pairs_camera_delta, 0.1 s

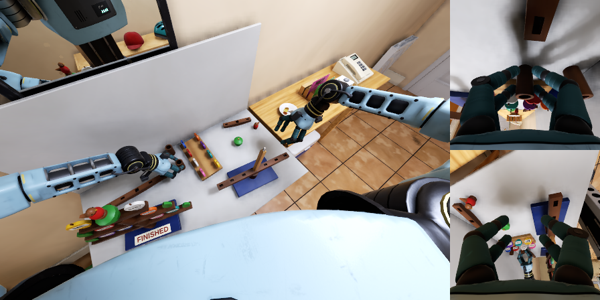R 244 -62 626, -41 53 74, 22 85 -48, 49, tips 19 -33 131, 19 32 131, -19 33 131, -19 -32 131. L -218 73 672, 35 19 92, -64 -67 38, 17, tips 19 18 129, 19 -15 129, -19 -21 131, -19 21 131. Base. Head -14 60. Camera 662, 0 -50 -87

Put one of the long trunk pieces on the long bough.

R: position x=+0 y=+0 z=+0 grip=+1 thumb thumb_x=+0 thumb_y=+0 thumb_z=+0 index index_x=+0 index_y=+0 index_z=+0 middle middle_x=+0 middle_y=+0 middle_z=+0 ring ring_x=+0 ring_y=+0 ring_z=+0 | L: position x=+0 y=-1 z=-2 grip=-17 thumb thumb_x=+0 thumb_y=-5 thumb_z=-2 index index_x=+0 index_y=+8 index_z=-4 middle middle_x=+0 middle_y=+14 middle_z=-6 ring ring_x=+0 ring_y=-14 ring_z=-6 | base forward=+0 left=+0 turn_left=+0.0
